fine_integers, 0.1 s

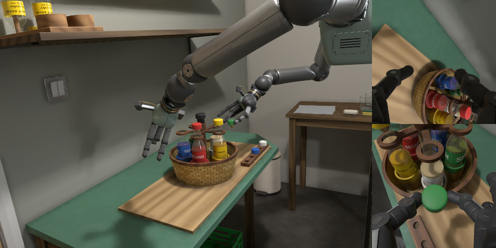R 488 -24 211, 46 67 -59, 82 -57 0, 30, tips 0 -24 144, 23 78 145, 0 24 146, -23 79 145. L 613 437 302, 67 -38 -64, 23 -71 66, 58, tips 0 38 145, 23 -101 131, 0 -37 147, -23 -102 129. Camera 106 1218 564, 43 -86 -26, -90 -42 -9
48772,-2379,21083,-21888,-11496,-11145,2964,0,-2361,14397,2303,7776,14526,0,2372,14581,-2303,7852,14476,61250,43707,30230,23232,6169,8048,5770,0,3847,14470,2303,-10097,13070,0,-3693,14687,-2303,-10244,12918

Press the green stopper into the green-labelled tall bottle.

52254,-380,24793,-22045,-11348,-11194,1502,0,685,12955,2303,7762,14536,0,-2205,11895,-2303,7871,14478,61253,43705,30225,23230,6168,8046,5841,0,3945,14467,2303,-10325,12847,0,-3763,14687,-2303,-10177,12994
